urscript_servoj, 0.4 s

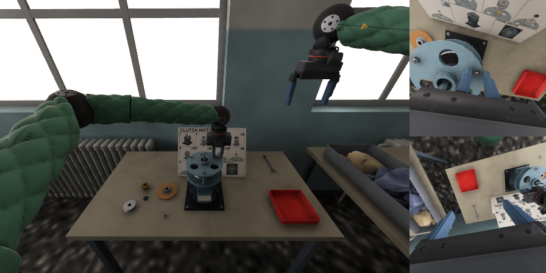R joints 133 60 -111 111 -65 98 -131, 663 -346 541, 0 0 -100, 0 100 0, 110. L joints 99 21 -103 97 97 -79 -105, 759 -66 238, 0 0 -100, 0 -100 0, 26. Torso joints 681. Base. Head 0 30. Camera 155 -5 704, 86 0 -51, 0 -100 0
servoj([2.3187, 1.0395, -1.9332, 1.9326, -1.1347, 1.7154, -2.2844]) # right
rq_move(0) # right
servoj([1.7239, 0.3651, -1.7961, 1.6990, 1.6864, -1.3838, -1.8353]) # left
rq_move(196) # left
set_torso([0.681])
set_base([0.000, 0.000, 0.0000])
set_head([0.0007, 0.5251])

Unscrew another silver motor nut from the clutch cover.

servoj([2.3181, 1.0386, -1.9334, 1.9319, -1.1348, 1.7150, -2.2846]) # right
servoj([1.7240, 0.3663, -1.7960, 1.6989, 1.6863, -1.3827, -1.8353]) # left
rq_move(255) # left
set_base([0.000, 0.000, 0.0004])
set_head([-0.0016, 0.5262])
